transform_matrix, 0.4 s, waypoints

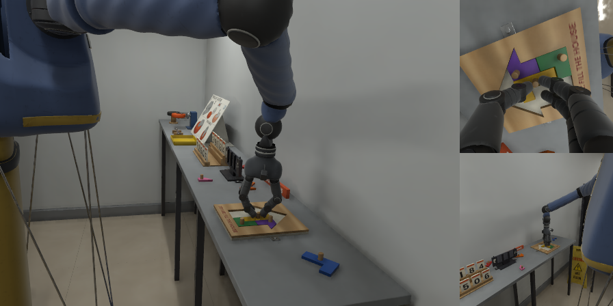R 570 -438 891, 0 6 -100, -80 60 4, 11, tips 0 -18 178, 15 13 178, -15 20 178. Base. Camera -12 -1251 1321, 49 84 -25, 87 -49 5
matrix: -0.603 -0.798 -0.003 0.570 -0.797 0.601 0.061 -0.438 -0.047 0.039 -0.998 0.891; gripper: 0.011; thumb: 0.000 -0.018 0.178; index: 0.015 0.013 0.178; middle: -0.015 0.020 0.178
base: 0.000 0.000 0.000

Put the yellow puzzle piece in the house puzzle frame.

matrix: -0.603 -0.798 -0.004 0.570 -0.796 0.602 0.062 -0.438 -0.047 0.041 -0.998 0.890; gripper: 0.019; thumb: 0.000 -0.023 0.176; index: 0.015 0.017 0.177
